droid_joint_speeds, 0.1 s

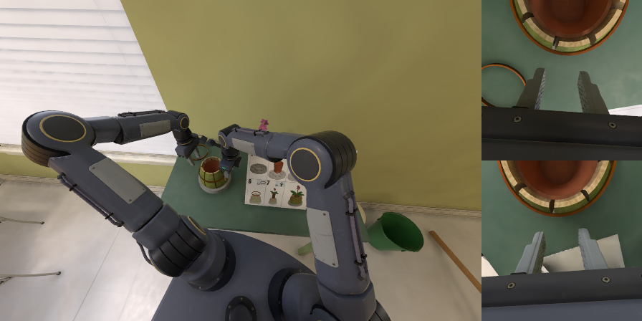R joints -48 63 4 72 -15 57 -30, 398 217 132, 0 9 -100, 100 -1 0, 40. L joints 67 30 53 103 -45 61 -85, 402 396 132, 0 -8 -100, -100 0 0, 40. Torso joints 530. Base. Camera 42 29 736, 57 21 -80, 35 -94 0

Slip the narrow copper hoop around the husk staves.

[-0.02, -0.11, 0.03, -0.08, 0.02, 0.20, -0.01, 0.63, -0.14, 0.15, -0.12, -0.35, -0.13, 0.15, -0.09, 0.78, -0.001, 0.000, 0.000, 0.00]
